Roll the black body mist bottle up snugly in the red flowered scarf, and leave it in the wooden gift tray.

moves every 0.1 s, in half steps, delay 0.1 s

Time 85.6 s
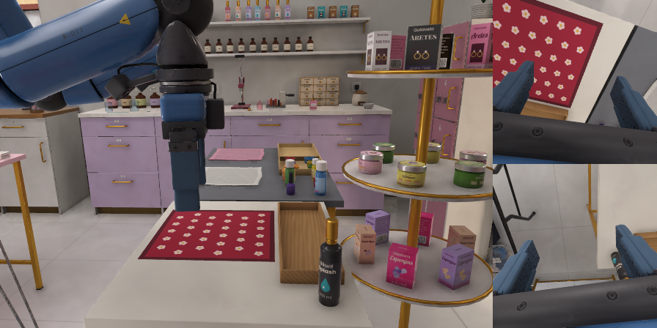C514 R480542363500600500496500600094e403501361 L453545492500600500496500600094e379511475

hold
B501503501
B505509503
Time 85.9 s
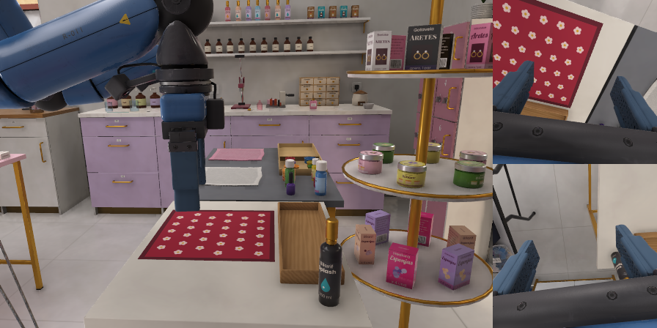C514 R481542363500600500496500600094e403501361 L453545492500600500496500600094e379511475

L500500502 B511518506
B516528508
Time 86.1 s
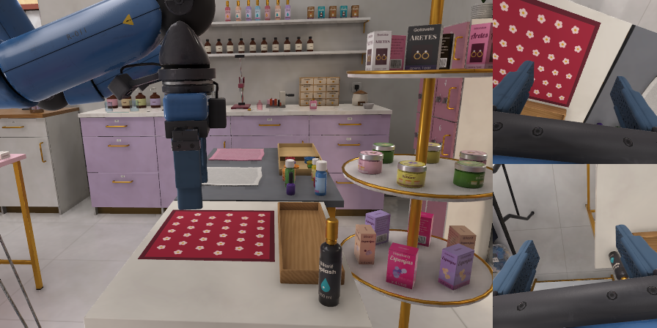C514 R482542367500600501495499600094e405501365 L454545496500600501495499600094e381511479

B520537511
B523544513
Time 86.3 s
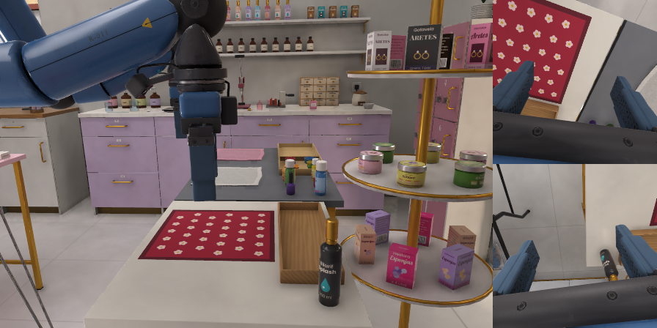C514 R487542378500600501494499600094e410501374 L457545506500600501494499600094e384511488

B526549515
R499498504 B528553516
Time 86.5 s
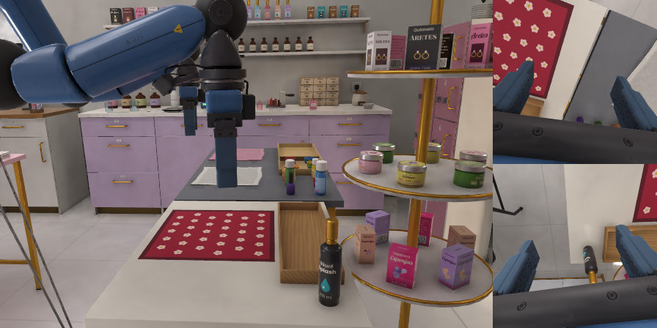C514 R494542394500600500492500600094e416501387 L461545521500600500492500600094e387511500

B530555517
B530557517
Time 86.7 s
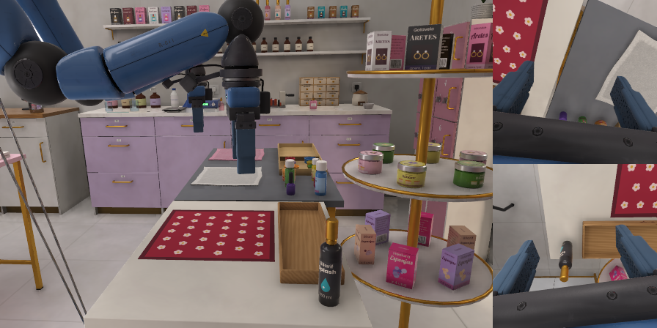C514 R500542411500600500489500599094e423501402 L464545537500600500489500599094e391511514

B530556517
B529554517
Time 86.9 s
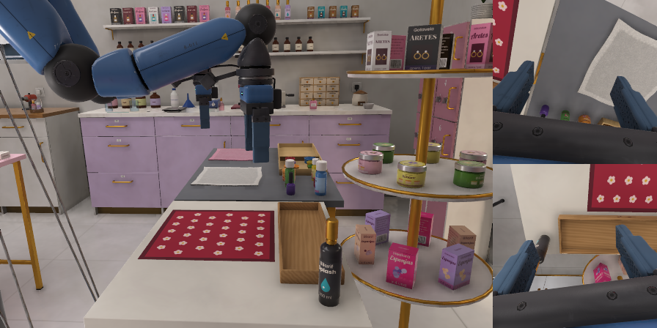C514 R507542428500600500486500599094e429501418 L467545553500600500486500599094e395511529

B527551516
B525547514
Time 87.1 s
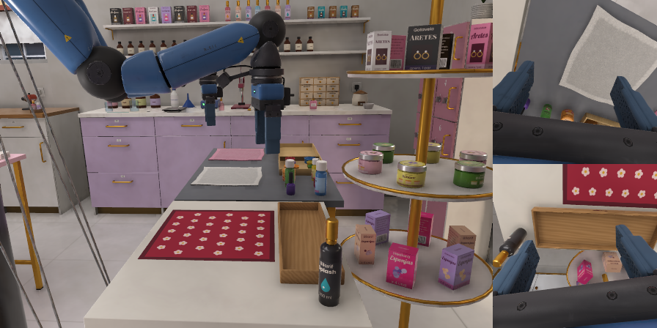C514 R512542445500600500484500599094e435501432 L469546569500600500484500599094e398511542

B522540512
B518532510
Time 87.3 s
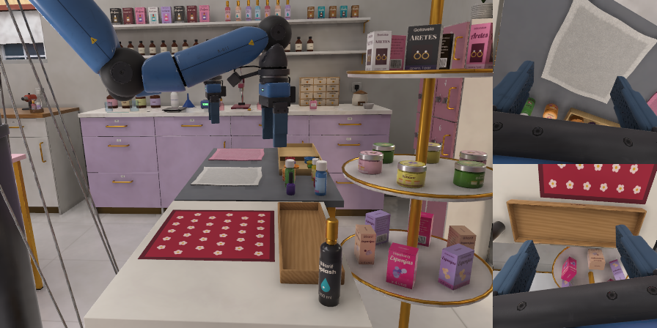C514 R516542458500600500482500598094e440501444 L471546582500600500482500598094e400511553

B513524508
B508515505
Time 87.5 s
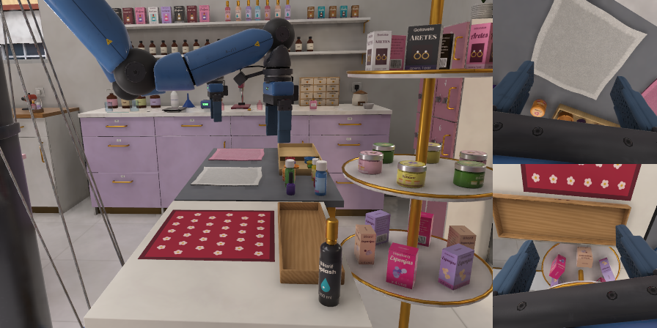C514 R519542467500600499481500598094e442501451 L472546590500600499481500598094e401511560

B503506502
hold
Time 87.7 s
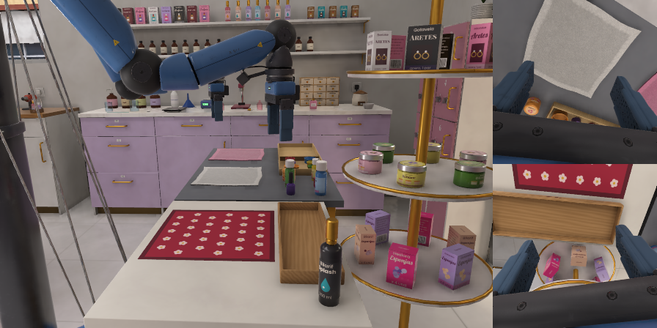C514 R519542469500600499480500598094e443501453 L472546592500600499480500598094e401511562

hold
hold
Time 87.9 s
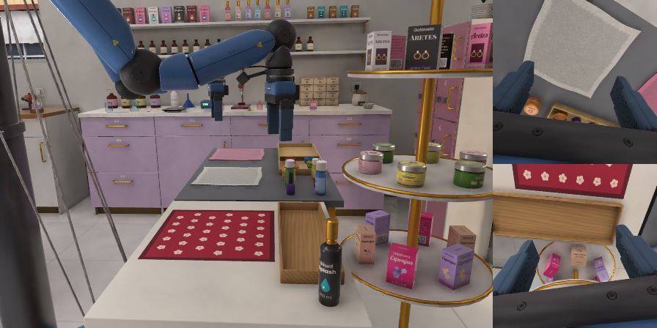C514 R519542468500600500480500598094e443501453 L471545590500600500480500598094e401511561

hold
hold
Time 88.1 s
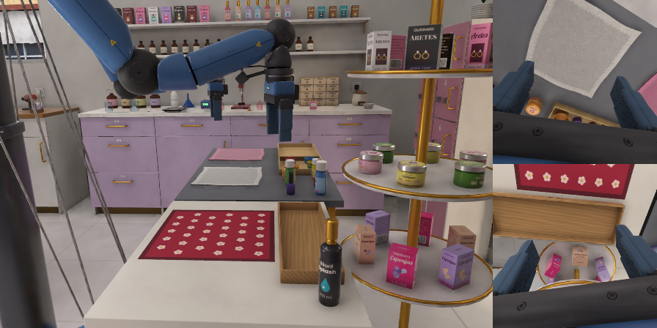C514 R519542467500600500480500598094e443501453 L471545590500600500480500598094e401511561

R503510481497510490500 B500500500
R506520455493518479500
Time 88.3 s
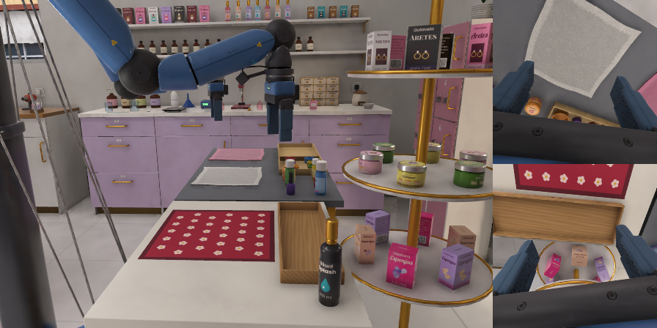C514 R519543466503600499483501599094e441503452 L472546591500600500480500598094e401511561

R504524441492522475500
R503522439492524473500
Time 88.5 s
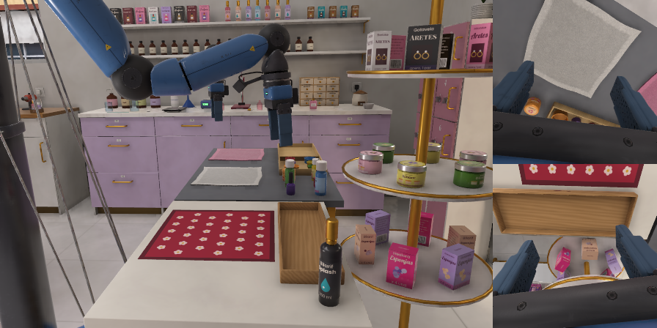C514 R520545460512599495492506600094e436506450 L471546591500600500480500598094e401511561

R504522441492524473500
R506522443492522473500
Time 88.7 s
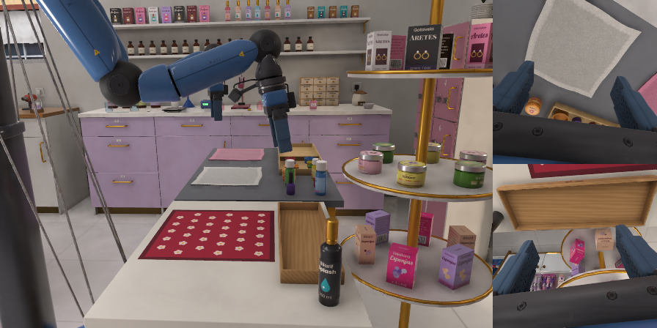C514 R520548453522597491502509600094e430509448 L471545590500600500480500598094e401511561

R506524445492522473500
R506522445490524473500
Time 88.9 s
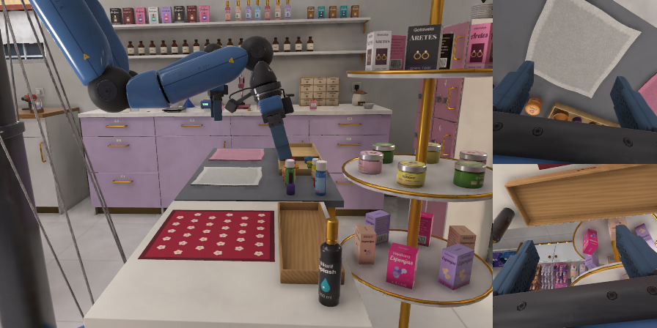C514 R521551447531594486511511599094e425511446 L471545590500600500480500598094e401511561

R506522441490524473500
R504522441492524473500
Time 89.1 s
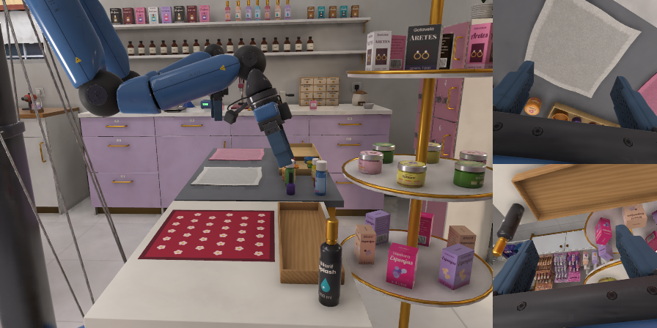C514 R522553440538590479522513597094e421513445 L471545591500600500480500598094e401511561

R503522439492524473500
R503520439492522473500
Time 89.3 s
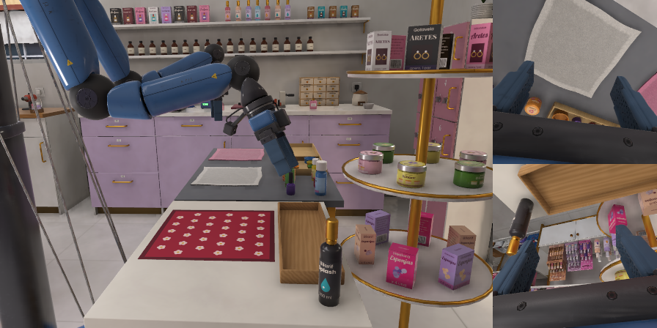C514 R522556434545585473532513594094e416514444 L471545590500600500480500598094e401511561

R502520443492522473500
R502520443492524473500
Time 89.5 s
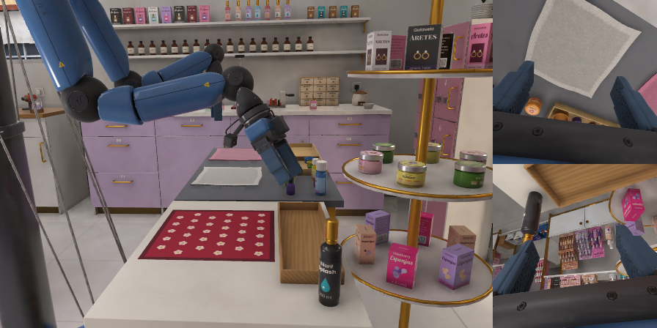C514 R523558427551579466541512590094e413515444 L471545590500600500480500598094e401511561

R504520441490524473500
R502520441490524473500
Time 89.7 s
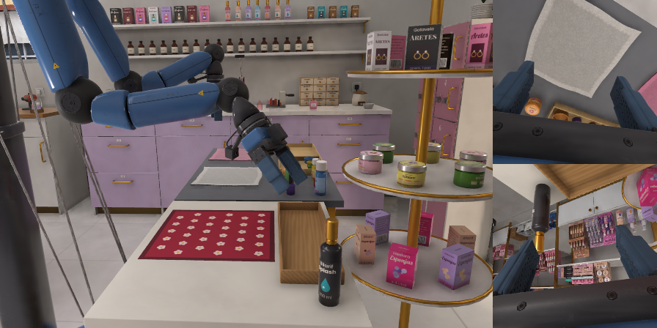C514 R523560420555572459551510586094e411516443 L471545590500600500480500598094e401511561

R502520441492522473500
R500520441492522473500
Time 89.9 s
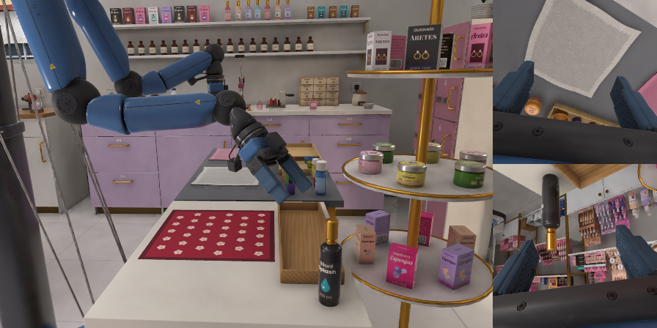C514 R523562414559565452559507581094e409516443 L471545590500600500480500598094e401511561

R498518442492524475500
R499516450493522479500
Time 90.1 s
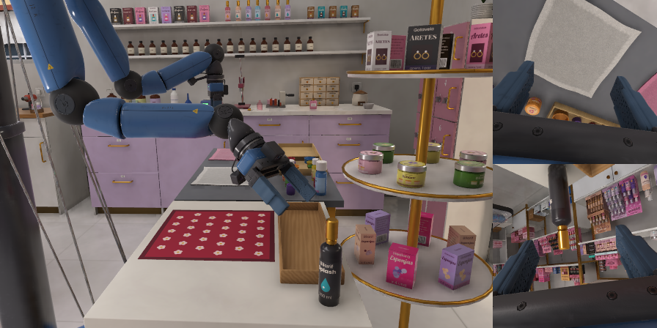C514 R523565407560558445566503575094e409516442 L471545590500600500480500598094e401511561

R500510472496512486500
hold
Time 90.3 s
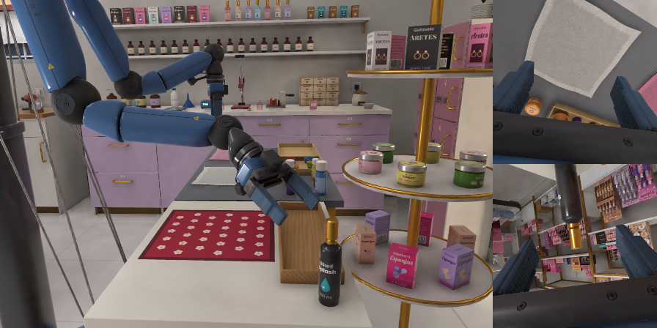C514 R523566404560553441570500571094e410516442 L471545590500600500480500598094e401511561

R500498498
hold
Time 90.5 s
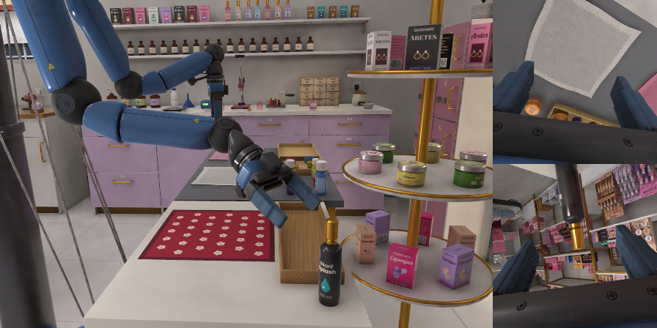C514 R523566404560553441570500571094e410516442 L471545590500600500480500598094e401511561

R500500500
R500510500e500510500 L500510500e500510500
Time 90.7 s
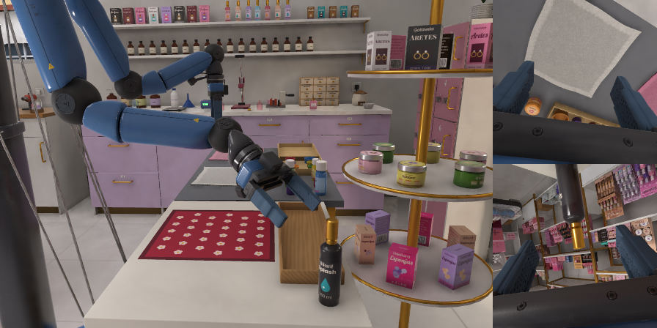C514 R523566404560553441570500571094e410516442 L471545590500600500480500598094e401511561

R500526500e500526500 L500526500e500526500
R500540500e500538500 L500540500e500538500
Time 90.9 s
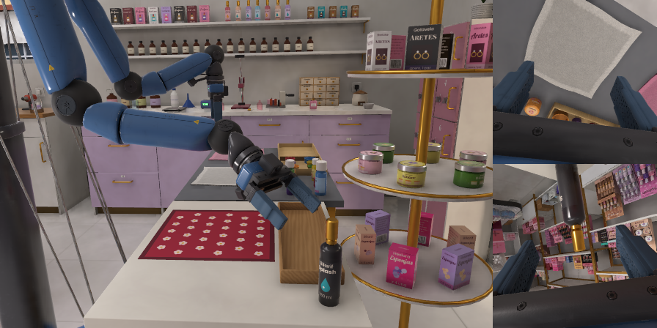C514 R523569404560553441570500571094e410518442 L471548590500600500480500598094e401514561

R500544500e500542500 L500546500e498542500
R500542500e500542500 L500542500e500542500
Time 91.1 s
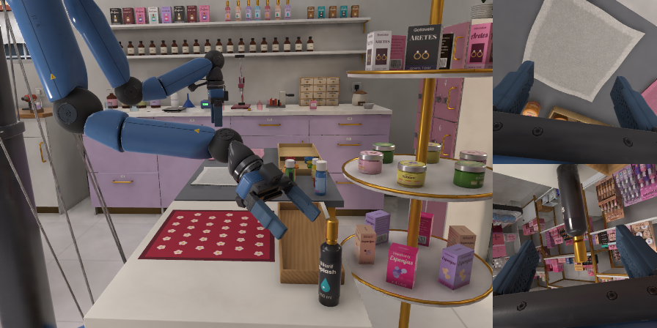C514 R523574404560553441570500571094e410523442 L471554590500600500480500598094e401519561

R500532500e498540500 L500532500e502540500
R500514500e498524500 L500514500e502522502
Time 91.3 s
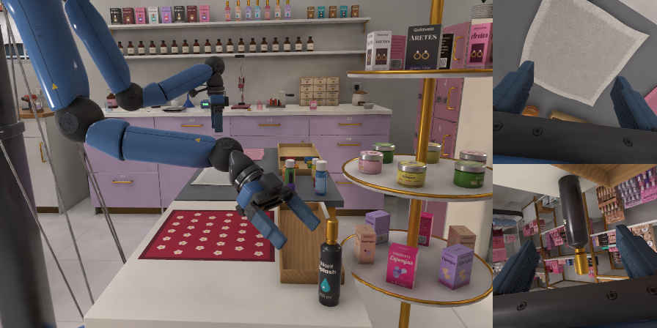C514 R523578404560553441570500571094e410528442 L471558590500600500480500598094e401523561

hold
hold
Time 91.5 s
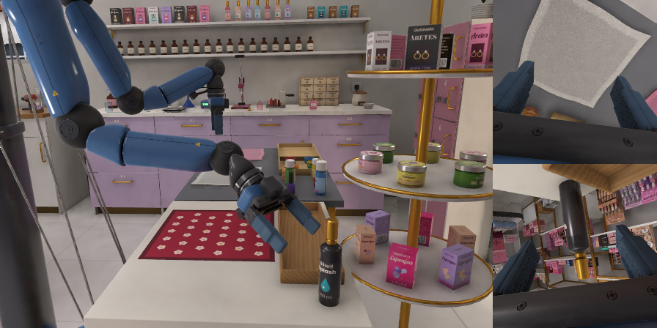C514 R523578404560553441570500571094e410529442 L471558590500600500480500598094e401524561

hold
hold
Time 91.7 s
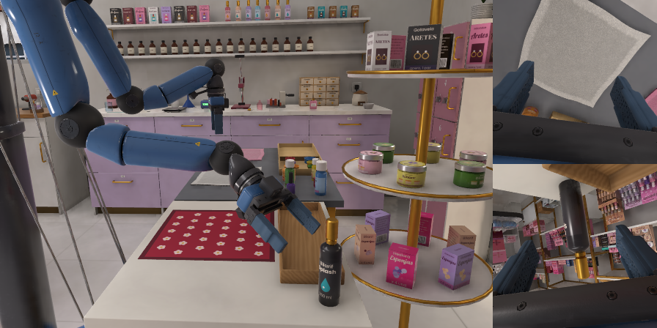C514 R523578404560553441570500571094e410528442 L471558590500600500480500598094e401524561

R512512486500500500490
R526524472500500500476
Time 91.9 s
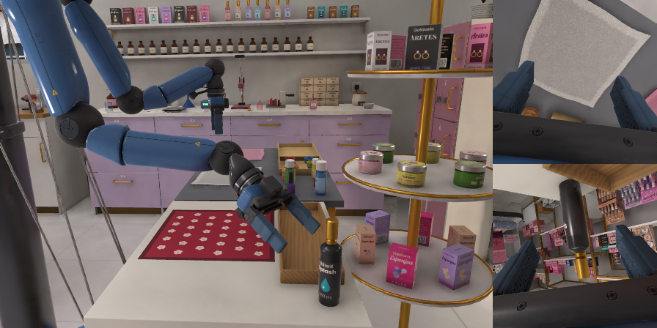C514 R524579402560553441570500571094e412528442 L471558590500600500480500598094e401524561

R535530463
R539534460500500500472
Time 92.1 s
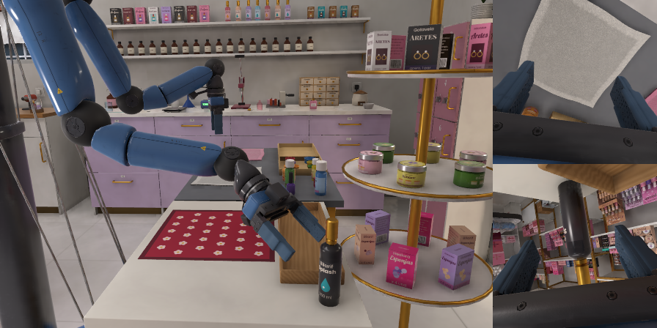C514 R528583398560553440570500571077e417527440 L471558590500600500480500598094e401524561

R535530465
R528524470
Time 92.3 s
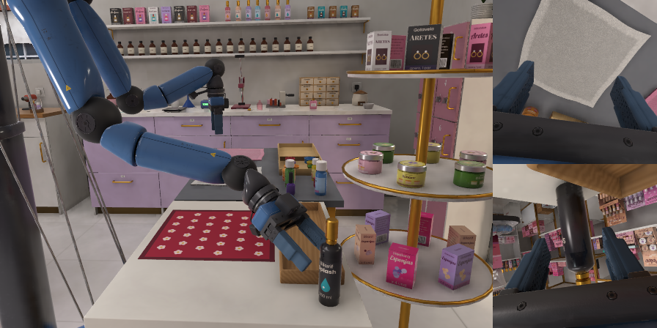C514 R532586394560553440570500571064e424524439 L471558590500600500480500598094e401524561

R521520477
R518516481
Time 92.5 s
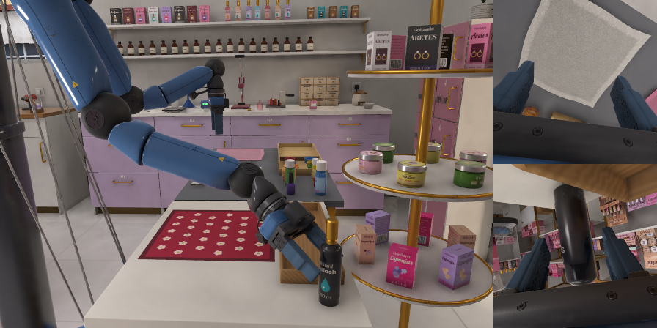C514 R535589391560553440570500571064e429522437 L471558590500600500480500598094e401524561

R511508490
hold
